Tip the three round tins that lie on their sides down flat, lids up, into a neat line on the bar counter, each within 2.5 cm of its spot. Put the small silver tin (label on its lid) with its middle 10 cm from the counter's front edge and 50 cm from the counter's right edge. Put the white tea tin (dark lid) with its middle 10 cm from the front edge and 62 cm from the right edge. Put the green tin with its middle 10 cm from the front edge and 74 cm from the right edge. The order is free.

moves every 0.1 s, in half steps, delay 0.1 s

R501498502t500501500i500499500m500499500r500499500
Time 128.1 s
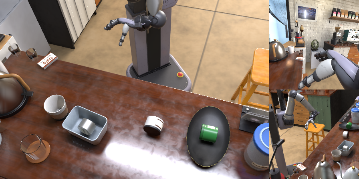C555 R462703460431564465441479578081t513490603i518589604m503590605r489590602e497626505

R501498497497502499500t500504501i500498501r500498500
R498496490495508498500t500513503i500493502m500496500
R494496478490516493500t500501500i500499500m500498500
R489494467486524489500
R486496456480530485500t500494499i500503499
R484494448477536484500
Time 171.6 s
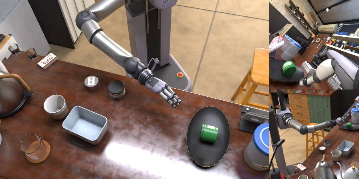C555 R522717385561567457528432432077t513494604i517582606m503585605r489585602e438693471

R575512452529520462500
R575514452527522463500e578490449
R576518454527522463500e584488452
R574518455526522461500e584498459
R570526456527522463500
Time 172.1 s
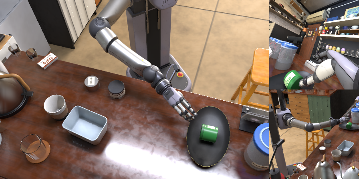C555 R537721375572557461499444417077t513494604i517582606m503585605r489585602e454694460

R567534458527520463500
R559542461524520467500
R550548470520516471500
R535542481515512480500
R520534491509508487500
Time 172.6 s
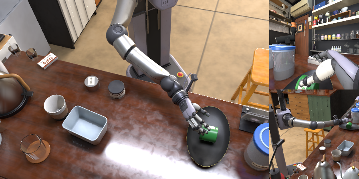C555 R550728367579546460476462411077t513494604i517582606m503585605r489585602e470701456

R509520496
hold
hold
hold
hold
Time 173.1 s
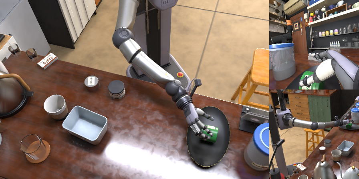C555 R552732365580544459473466410077t513494604i517582606m503585605r489585602e472703456

hold
hold
R500496504
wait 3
R503520503500502500500
R506542504500504500500e515542504
R508560503e518560511
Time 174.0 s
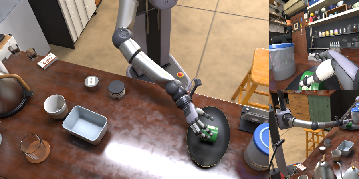C555 R552733366580544459472466410077t513494604i517582606m503585605r489585602e473705456

R505562502t500503500i500502499m500497500r500497500e517566517
R501554502i500501499e516556515
R500542504i500501499r500498500e513542509
R499526503e505526511
Ri500503498
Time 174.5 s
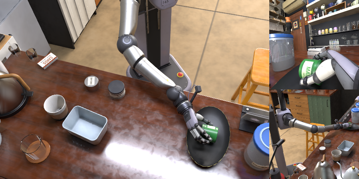C555 R552745366579544458471466411072t513497604i517579607m503582605r489583602e476716458

hold
Rt500505501i500506498m500499500r500497500
Rt500516501i500501500m500496500
Rt501527499i500493501m500492500
Rt502532496i500486502m500490500r500498500
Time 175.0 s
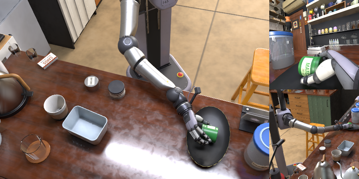C555 R552746366579544458471466411062t513506605i517580607m503580605r489580602e476717459

Rt501525495i500486501m500492499r500498500
Rt502527493i500480499m500488499r500493500
Rt502528493i499480498m500487499r500493500
Ri499480498r500493500
Rt502529492
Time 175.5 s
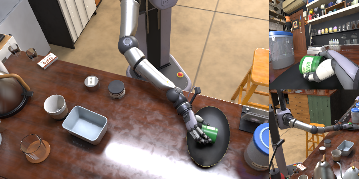C555 R552746366579544458471466411052t513512605i517577606m503576605r489573602e476717459

hold
hold
R500484504499498503500i500482499r500496499
R496470506496496506500
R488452512493490514500
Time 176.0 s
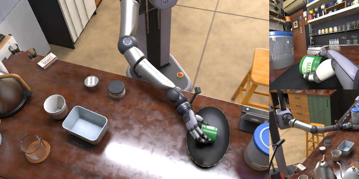C555 R552744366579545458472465410052t513511605i517576606m503575605r489570602e475715458

R478442519489482523500
R466438527485476529500
R458444533485472534500
R453452537484470536500
R448458540482470537500
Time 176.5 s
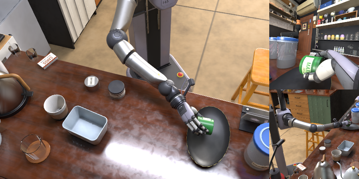C555 R545734371575557465495453412052t513511605i517576606m503575605r489570602e463703458

R447464542482470537500
R443468544483470539500
R444472546483470539500
R442478547483470539500
R442482547483470539500
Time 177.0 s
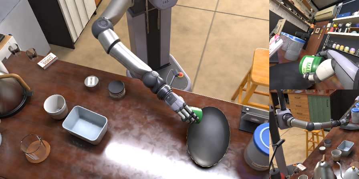C555 R533728380564572472527445421052t513511605i517576606m503575605r489570602e450692463

R441484545484470536500
R442486547484468536500e452478534
R442490547485470538500e454482534
R442494547483470539500
R442496547483470539500
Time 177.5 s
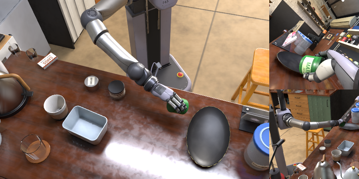C555 R521726389549584475557448437052t513511605i517576606m503575605r489570602e440686470

R442498547483470539500
R445500548483470539500
R445504548483470539500t500530492i500482499m501489498r501498500
R445508548482470537500
R444510546482470537500
